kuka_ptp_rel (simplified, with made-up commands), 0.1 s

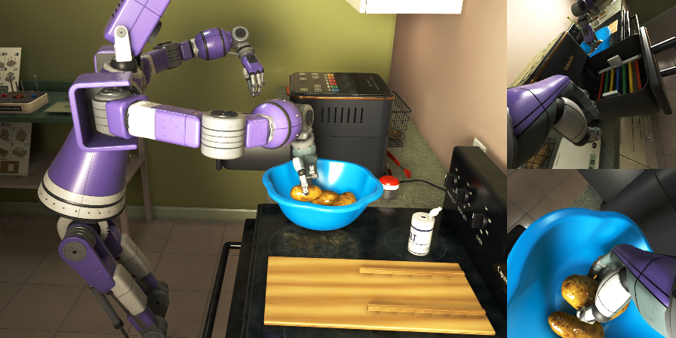R joints 109 44 -97 93 84 -65 -27, 536 -183 85, 9 -44 -89, 31 86 -39, 47, tips 15 14 125, 24 76 125, 6 77 125, -10 42 56. L joints 106 72 -76 67 125 -87 -78, 481 422 206, 10 -7 -99, -28 95 -9, 17, tips 15 -31 124, 24 -63 125, 7 -63 125, -10 -40 66. Torso joints 486. Base. Camera 208 -1348 693, 14 90 -41, 99 -15 0

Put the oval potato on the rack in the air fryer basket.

R: PTP_REL {A1 2.29, A2 -0.82, A3 0.54, A4 1.29, A5 1.13, A6 -1.99, A7 1.95}
R: GRIP(32.3)
L: PTP_REL {A1 0.17, A2 0.05, A3 0.07, A4 0.04, A5 -0.02, A6 -0.10, A7 0.06}
